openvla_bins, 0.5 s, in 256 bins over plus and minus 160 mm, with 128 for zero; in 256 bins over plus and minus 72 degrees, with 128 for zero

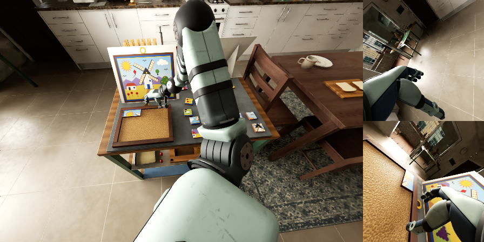R -158 -93 681, -19 52 83, -92 -39 3, 62, tips 13 2 104, 20 76 105, 6 77 105, -8 34 55. L -547 292 179, -1 57 82, 88 39 -27, 81, tips 13 10 103, 18 -89 104, 3 -89 105, -11 -90 102. Base. Head -53 55. Camera 575, 0 -57 -82

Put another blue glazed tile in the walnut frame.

234 116 138 125 168 177 195 128 128 128 128 128 128 128 128 128 128 128 128 128 128 128 128 128 128 255 128 128 128 128 128 128 128 128 128 128 128 128 128 128 128 128 128
